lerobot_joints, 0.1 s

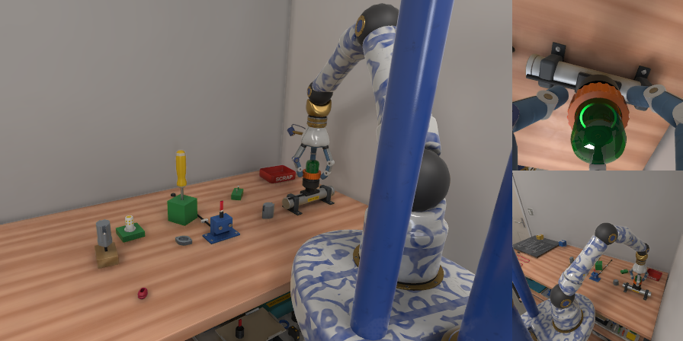R joints 15 37 7 91 -5 52 83, 563 -90 118, 1 0 -100, 2 -100 0, 64, tips 0 -40 147, 34 20 147, -35 20 146. Torso joints 580. Base. Camera -394 461 506, 88 -33 -34, -34 -94 4
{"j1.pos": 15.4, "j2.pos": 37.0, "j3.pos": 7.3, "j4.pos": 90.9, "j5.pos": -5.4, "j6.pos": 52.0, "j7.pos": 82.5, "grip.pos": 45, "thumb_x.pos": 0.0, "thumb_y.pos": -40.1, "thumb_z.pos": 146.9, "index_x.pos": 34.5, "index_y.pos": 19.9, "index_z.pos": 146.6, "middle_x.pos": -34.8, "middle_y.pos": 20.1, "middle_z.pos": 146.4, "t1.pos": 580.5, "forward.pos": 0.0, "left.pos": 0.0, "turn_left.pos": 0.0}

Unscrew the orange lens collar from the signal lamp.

{"j1.pos": 15.7, "j2.pos": 37.0, "j3.pos": 7.7, "j4.pos": 90.9, "j5.pos": -5.7, "j6.pos": 52.0, "j7.pos": 81.1, "grip.pos": 39, "thumb_x.pos": 0.0, "thumb_y.pos": -34.7, "thumb_z.pos": 145.9, "index_x.pos": 27.8, "index_y.pos": 16.3, "index_z.pos": 145.6, "middle_x.pos": -28.5, "middle_y.pos": 16.5, "middle_z.pos": 145.4, "t1.pos": 580.5, "forward.pos": 0.0, "left.pos": -0.1, "turn_left.pos": 0.0}
